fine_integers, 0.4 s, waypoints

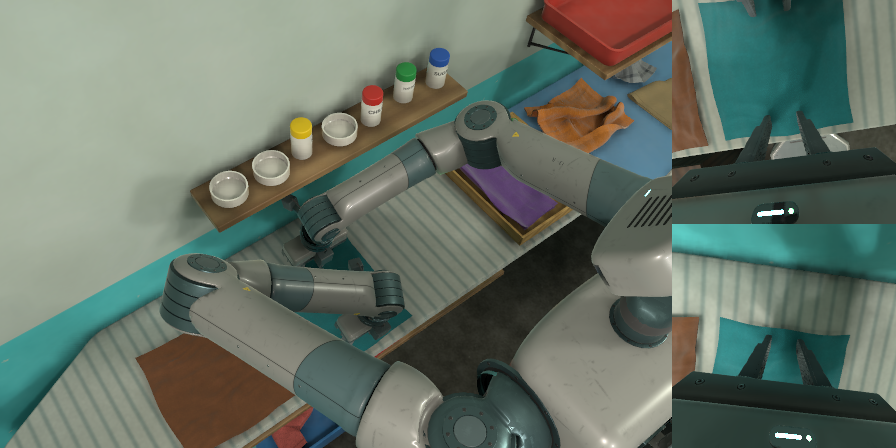R 631 96 22, 21 -1 -98, -2 -100 0, 46. L 437 104 21, 21 0 -98, -2 -100 0, 47. Base. Camera -20 516 1312, 45 -34 -82, -58 -81 2
63070,9645,2185,31202,-344,3235,4606,43727,10371,2112,31235,-383,3251,4688,0,0,0

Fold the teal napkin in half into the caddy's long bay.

63045,9640,1384,31204,-347,3251,4606,43689,10378,1462,31210,-388,3276,4688,2,4,-1
